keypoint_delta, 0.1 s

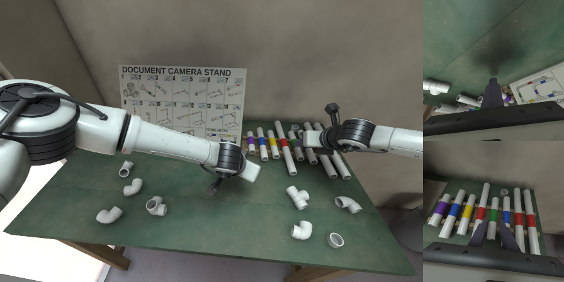R 356 461 459, 6 77 64, 100 0 -9, 36. L 114 489 359, 32 82 48, -83 0 56, 0. Base. Head -10 44. Camera 537, 0 69 72, 100 0 0

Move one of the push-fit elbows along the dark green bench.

R500500500 L475496500457505519528503481 B500500500
